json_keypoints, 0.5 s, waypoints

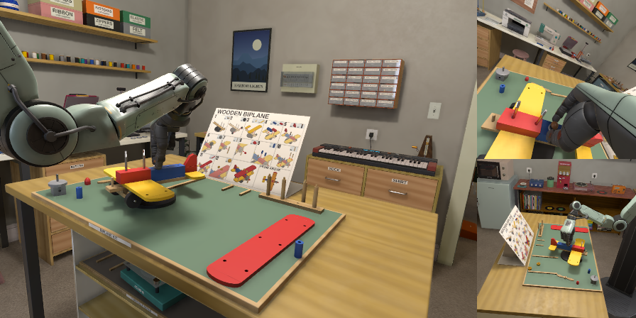R 454 -391 127, 5 13 -99, 100 5 5, 9, tips 20 35 149, 21 73 150, 8 54 76, -13 52 68. Base. Camera -401 -254 332, 89 -41 -22, -41 -91 5
{"arm": {"points": [448.3, -406.4, 245.6, 439.7, -391.9, 126.0, 468.5, -390.6, 127.5], "thumb": [19.7, 35.3, 148.9], "index": [21.1, 72.9, 150.3], "middle": [8.3, 53.5, 76.3], "ring": [-13.5, 52.0, 67.7]}, "base": [0.0, 0.0, 0.000]}

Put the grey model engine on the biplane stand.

{"arm": {"points": [447.9, -406.0, 245.4, 436.1, -391.6, 125.5, 471.3, -390.0, 127.4], "thumb": [19.7, 31.6, 148.9], "index": [20.5, 79.9, 150.3], "middle": [8.3, 52.6, 86.5], "ring": [-13.4, 48.9, 78.6]}, "base": [-0.1, 0.0, 0.000]}
